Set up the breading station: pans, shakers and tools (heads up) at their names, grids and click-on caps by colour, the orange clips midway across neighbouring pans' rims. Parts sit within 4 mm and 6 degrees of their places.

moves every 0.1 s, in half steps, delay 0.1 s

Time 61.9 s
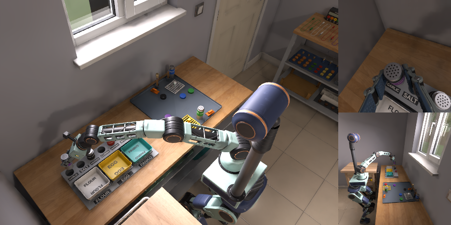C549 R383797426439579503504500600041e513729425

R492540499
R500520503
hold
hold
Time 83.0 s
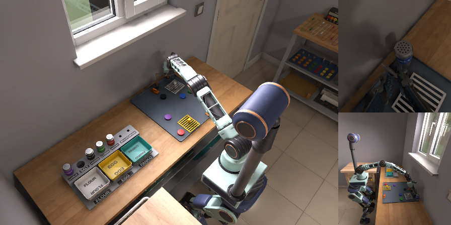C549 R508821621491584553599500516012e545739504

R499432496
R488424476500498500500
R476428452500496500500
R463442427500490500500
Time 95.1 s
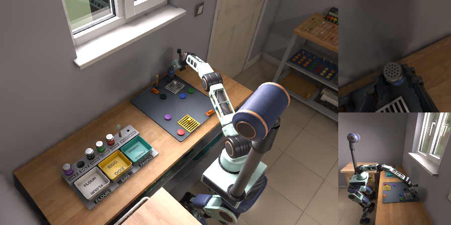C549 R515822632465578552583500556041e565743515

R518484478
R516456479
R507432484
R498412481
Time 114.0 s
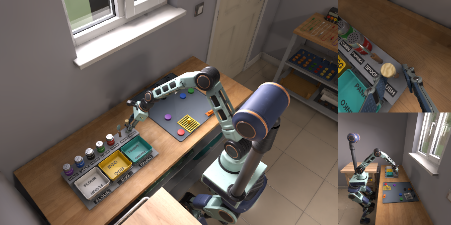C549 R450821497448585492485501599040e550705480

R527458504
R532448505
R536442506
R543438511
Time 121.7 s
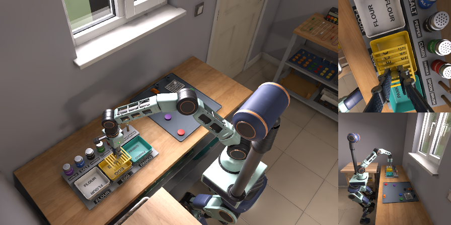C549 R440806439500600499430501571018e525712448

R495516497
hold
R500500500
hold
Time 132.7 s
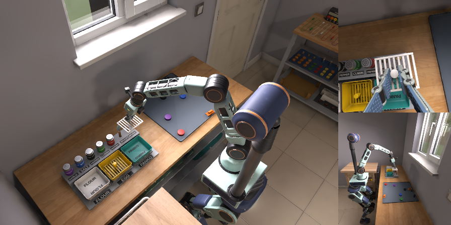C549 R455786487472594521560500580018e554689448

R447496407e465514464
R447496407498502501500
R445496405
R447496407
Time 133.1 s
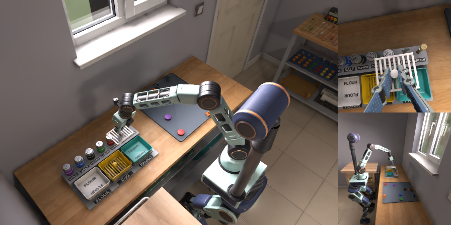C549 R442785464472594521561501579018e547692440

R447496407
R447498407501502502500
R445502405
R447508407
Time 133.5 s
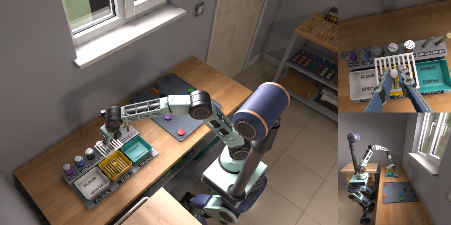C549 R431784443472594521562500578018e538698433

R448514408498500501500
R449524410
R451536416498500501500
R455556423
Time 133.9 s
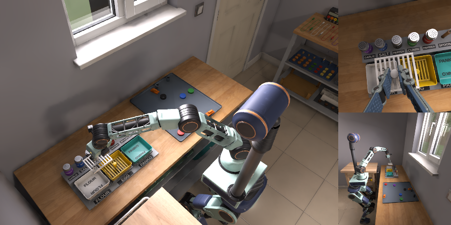C549 R420788423473594521562501578018e527709424

R461570434
R473576455
R484572474
R492558491
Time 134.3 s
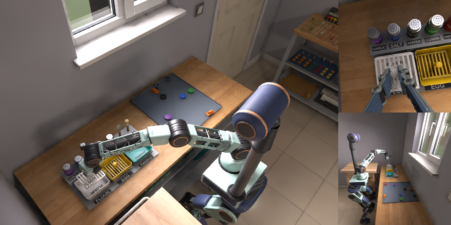C549 R413804411473594521562501578018e517724416

R497540497
R500520500
R500506500500502500500
hold
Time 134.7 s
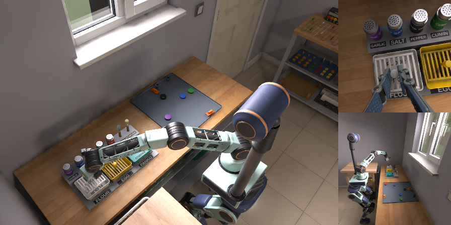C549 R412811410472594521562501578018e516727415

hold
R500514500502500499500
R497532500503500497500
R497546500
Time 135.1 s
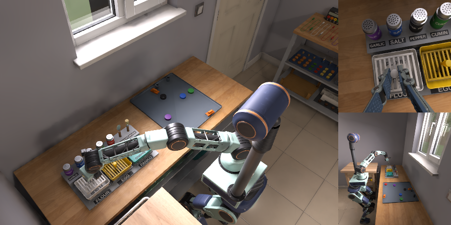C549 R412813410473594521563500578018e515728415

R499550498
R500544500
R500538500
R500520500
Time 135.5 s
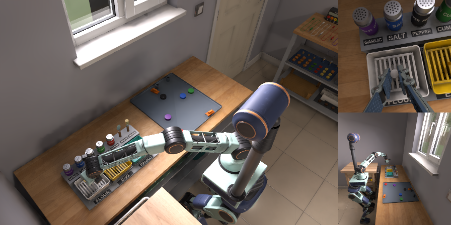C549 R412823410474594522563499578018e513733414

R500506500500500500516
hold
hold
hold
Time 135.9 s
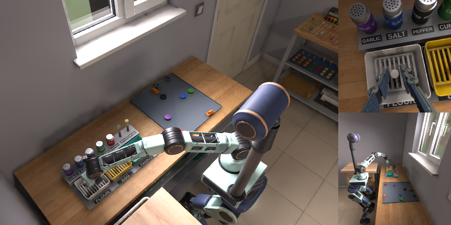C549 R412825410474594522563499578034e513734413

hold
hold
R500484500
R500466500
R504446502
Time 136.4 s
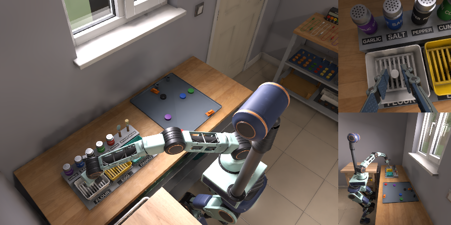C549 R412823410474594522563499578034e513734414

R512438508
R536442528499498498500
R562454550499494498500
R579470565499488498500
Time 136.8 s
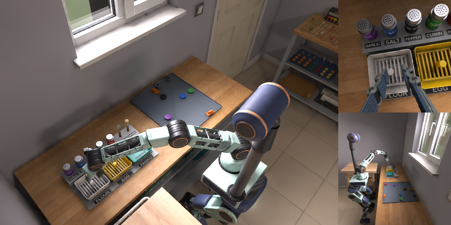C549 R417811414474594521562500579034e517724416

R585484565499484496500
R587494565498480494500
R585498565498478494500
R586502567498478494500
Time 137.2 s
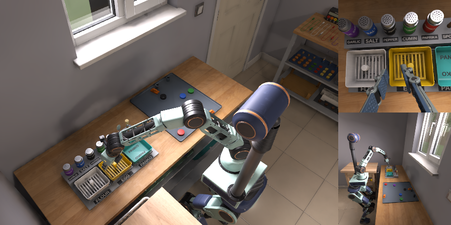C549 R435807428472595517551500586034e532704425

R586504567499478493524
R587506568499478493500
R586506567498478494500
R586508567496476493500
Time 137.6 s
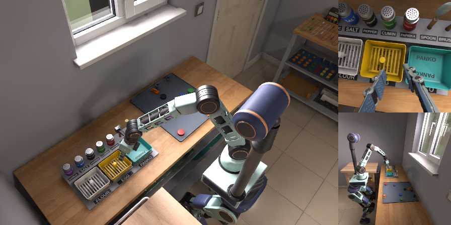C549 R453808443473596511536499593050e545693436

R585506565498478491500
R585506565499478493500
R585506565499478493500
R585506565499478493500
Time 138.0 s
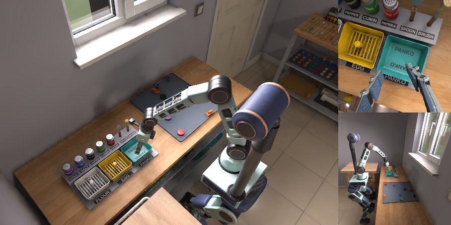C549 R472809457476597506519499598058e557687444

R586506567499476493500
R585506565501476494500
R585506565501478494500
R585506565499478493500
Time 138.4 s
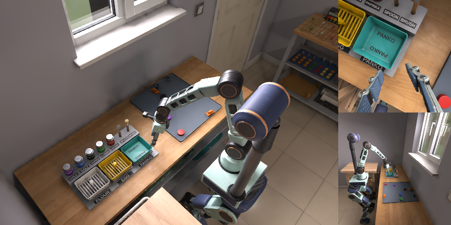C549 R491810472478598502502499600058e568684449

R586506567499476493500
R583508566501476494500
R585512565501476494500
R585514565502478493500
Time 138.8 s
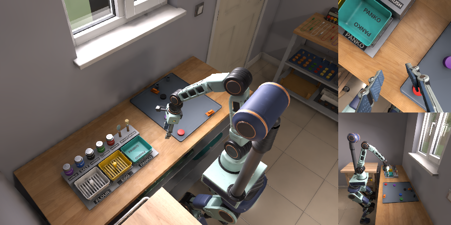C549 R509812486482598498485499599058e575683452

R582518565502482493500
R571524555502486496500
R558530546
R538530531502498499500
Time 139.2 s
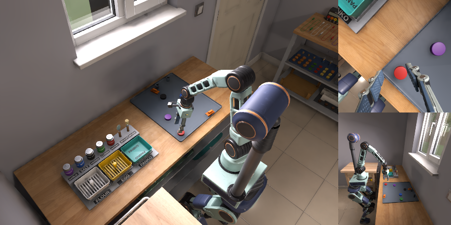C549 R524815498485599497474499596058e579683456

R518526516
R507516505
R501506502
hold
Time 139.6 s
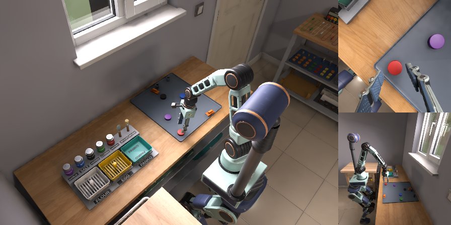C549 R530821503486599497473499596058e578685461

R500500500
R500502500
R500512500
R499526498499500498500e495510525
R499540498
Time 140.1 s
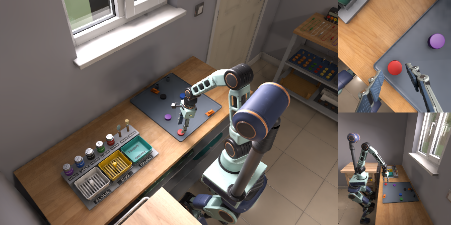C549 R530822503486599498473498596058e578685462

R498544501
R500538500
R500526500
R500512500
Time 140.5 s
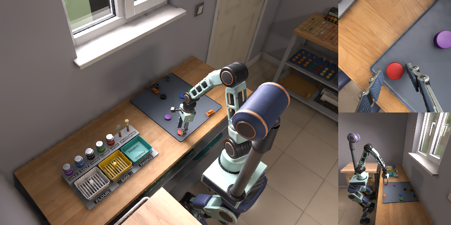C549 R530831502487599497473499596058e575689469

hold
hold
R500500500500498500460
R500500500500498500460
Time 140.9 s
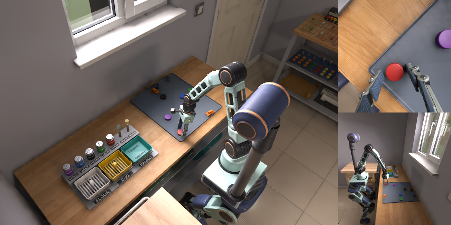C549 R530832502487599497472499596058e574689470

R500500500500500500460
R500500500500502500460
R500500500500500500490
R500500500500500500490
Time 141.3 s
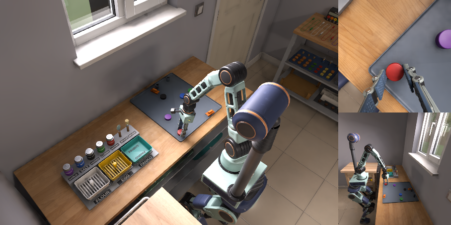C549 R530832502487599497472499596043e574689470

R500500500500500500490
hold
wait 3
R500484500
R497466500
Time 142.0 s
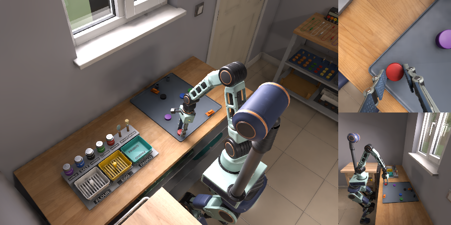C549 R530832502487599497472499596043e574689470

R486446496
R471436490
R448430483
R428434479499502498500
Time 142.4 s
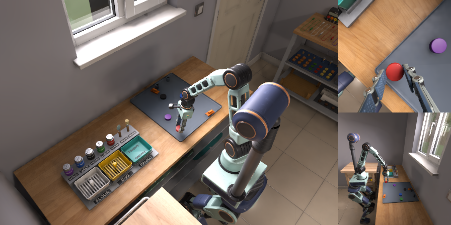C549 R525820501487599497472499596043e577685463

R416440476499504498500
R410448475498504501500
R404454475500504503500
R404460475
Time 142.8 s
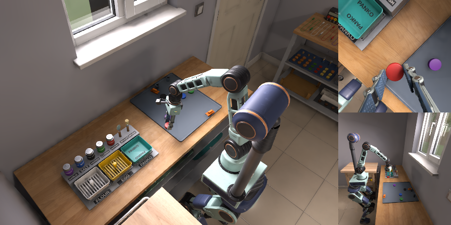C549 R507807496487599497475500597043e574684457

R400464473498504501500
R402466475498504501500
R400468473501504502500
R400470473501504502500
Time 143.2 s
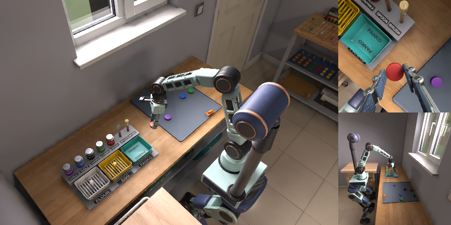C549 R485799490487599497477500597043e566687459

R400470473500504503500
R399470474500504503500
R399472472
R400478473500504500500
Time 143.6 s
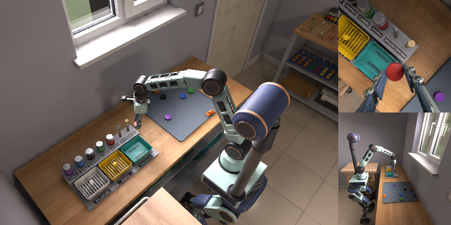C549 R464793484487599497480500598043e554693460

R396482474498504501500
R396492474500504503500
R398506473
R402522472500504503500
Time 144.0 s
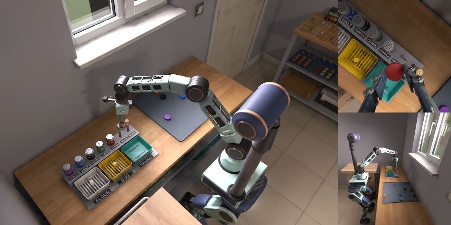C549 R442790478487599497483501599043e538704461

R421544479
R449556488
R476550496
R492536499
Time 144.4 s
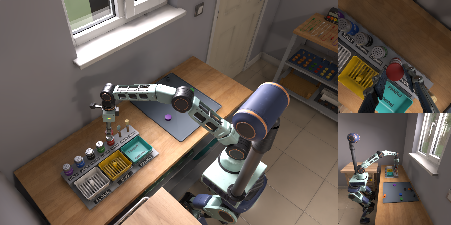C549 R427800474487599497484501599043e523719460

R498518501
R500506500
hold
hold
hold
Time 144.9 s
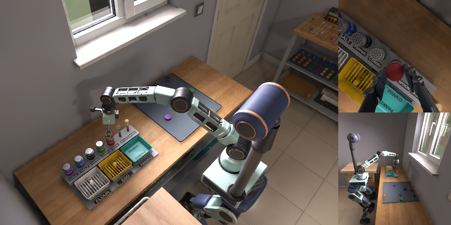C549 R426803474486599497484501599043e522720460

R501506502
R500510503500500503500
R500516503
R500518500
R499520498
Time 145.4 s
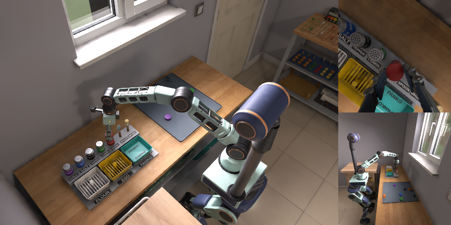C549 R427805474485599497484500599043e523720460

R500522500
R500524500
R500526500
R500530500
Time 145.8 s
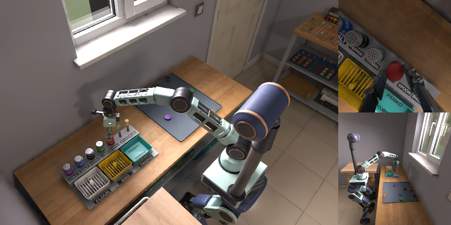C549 R426809474484599497484500599043e522721461

R500538500
hold
R500536500
R500526500
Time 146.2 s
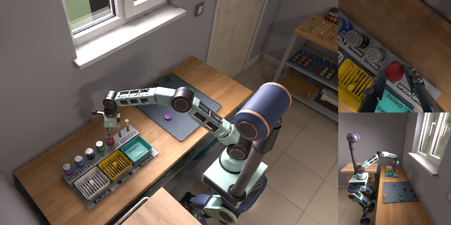C549 R426810474483598497484500599043e522721461

R500512500
R500498500
R500488500
R500484500
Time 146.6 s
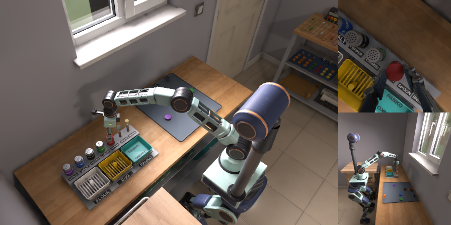C549 R426810474484599497484500599043e522721461

hold
hold
hold
R500506500
